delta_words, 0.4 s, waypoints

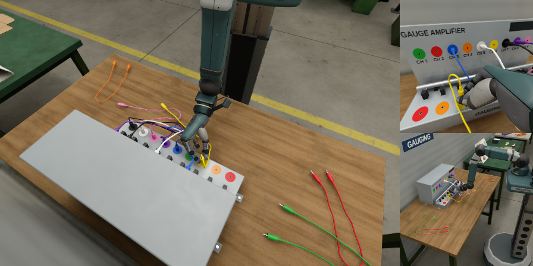R -2 554 271, 29 69 -67, -88 -7 -46, 1, tips 17 35 125, 16 57 126, 6 45 63. Camera 1447, -1 83 55, 100 1 0

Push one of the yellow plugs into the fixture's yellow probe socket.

R right 2 down 8 away 1 tipaway 0 close 1t500519493i504480492m500500500
